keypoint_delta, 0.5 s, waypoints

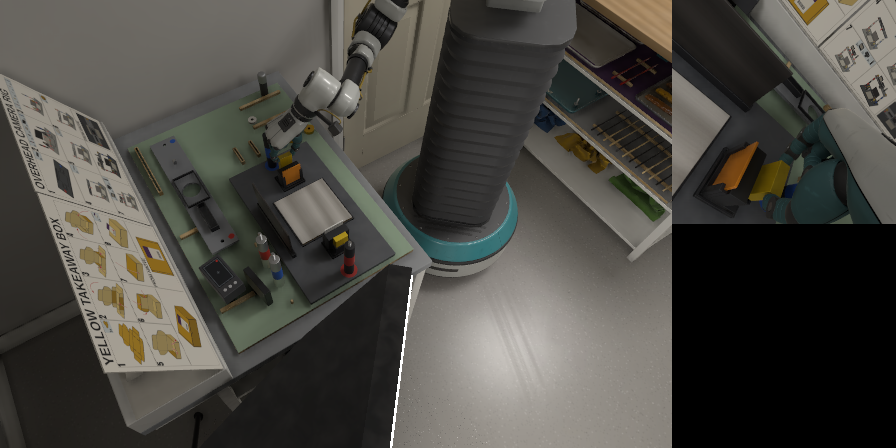R -144 1031 847, -11 99 12, -84 -2 -54, 17, tips 15 24 124, 15 68 125, 6 45 63, -10 43 56, -22 42 51. Base. Camera 1948, -1 85 53, 100 1 0

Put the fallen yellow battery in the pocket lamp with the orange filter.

R501504499486500491512500507t503522494i503479493m500500500r500499500l500500500 B500500499
